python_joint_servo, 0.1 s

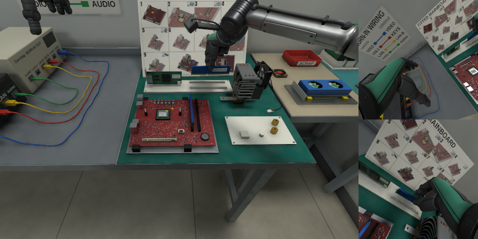R joints 109 29 -95 72 64 -58 50, 729 -121 105, 9 0 -100, 100 3 9, 0, tips 15 41 124, 24 55 125, 6 55 126, -10 42 56, -22 42 51. L joints 109 52 -59 99 72 -98 40, 572 233 297, 0 0 -100, -100 0 0, 96, tips 15 12 123, 21 -106 124, 4 -106 125, -12 -107 122, -28 -104 102. Torso joints 162. Base. Camera 190 -2 403, 70 -2 -72, -2 -100 1
right.servo_j([1.900, 0.510, -1.664, 1.252, 1.122, -1.017, 0.867])
right.gripper.move(0.000)
right.move_thumb(0.015, 0.041, 0.124)
right.move_index(0.024, 0.055, 0.125)
right.move_middle(0.006, 0.055, 0.126)
right.move_ring(-0.010, 0.042, 0.056)
right.move_little(-0.022, 0.042, 0.051)
left.servo_j([1.896, 0.910, -1.025, 1.720, 1.255, -1.704, 0.698])
left.gripper.move(0.096)
left.move_thumb(0.015, 0.012, 0.123)
left.move_index(0.021, -0.106, 0.124)
left.move_middle(0.004, -0.106, 0.125)
left.move_ring(-0.012, -0.107, 0.122)
left.move_little(-0.028, -0.104, 0.102)
torso.move(0.162)
base.move(0.000, 0.000, 0.000)

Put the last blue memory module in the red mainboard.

right.servo_j([1.894, 0.590, -1.615, 1.339, 1.234, -0.967, 0.630])
right.move_thumb(0.024, 0.091, 0.087)
right.move_index(0.018, 0.028, 0.111)
right.move_middle(0.004, 0.029, 0.108)
right.move_ring(-0.011, 0.042, 0.057)
right.move_little(-0.021, 0.042, 0.051)
left.servo_j([1.896, 0.909, -1.025, 1.721, 1.255, -1.705, 0.698])
